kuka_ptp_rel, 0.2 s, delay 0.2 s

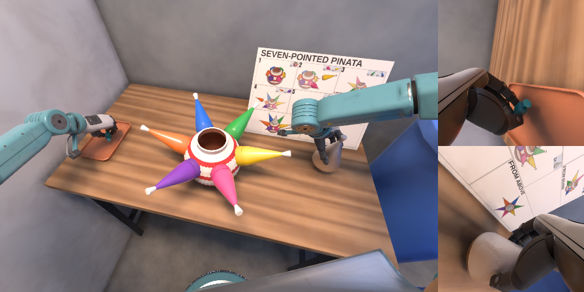R joints 98 49 -127 99 -123 96 -79, 416 -437 73, -47 -33 -82, 59 -81 0, 55, tips 16 9 125, 21 82 125, 4 77 125. L joints 65 34 -66 51 80 -33 -60, 683 300 41, 39 26 -88, -55 83 0, 10, tips 14 -34 124, 23 -61 126, 4 -55 124. Torso joints 322. Base. Camera 137 -15 571, 60 -12 -79, -20 -98 0

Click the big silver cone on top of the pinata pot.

R: PTP_REL {A1 2.44, A2 -0.68, A3 0.74, A4 3.47, A5 -0.59, A6 0.96, A7 -2.07}
R: GRIP(40.4)
L: PTP_REL {A1 1.89, A2 1.13, A3 -1.01, A4 8.60, A5 -6.11, A6 -3.00, A7 11.03}
L: GRIP(0.0)
L: SET_thumb({thumb_x 0.6, thumb_y -1.1, thumb_z 0.0})
